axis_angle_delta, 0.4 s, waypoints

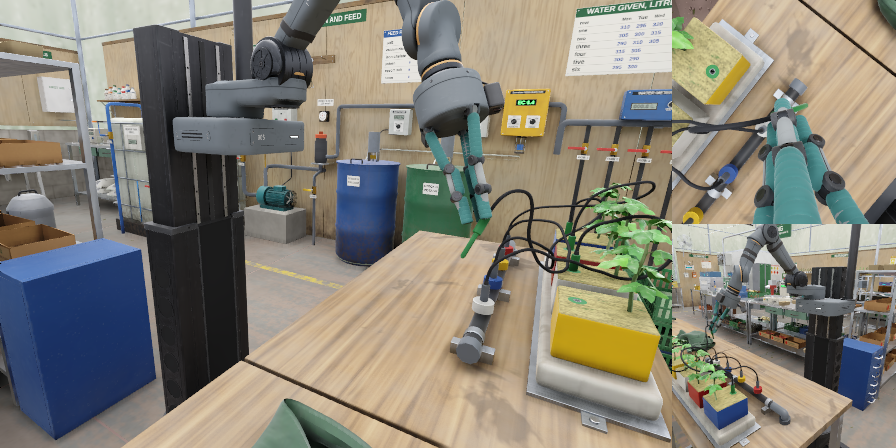R 657 -158 210, 37 -30 -88, -21 -95 23, 15. Base. Camera 724 -691 320, -46 85 -25, 87 49 2

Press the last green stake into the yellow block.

position: 10.9 1.6 0.0; rotation: 0.79 -0.57 0.23 25.9; gripper: 0.0
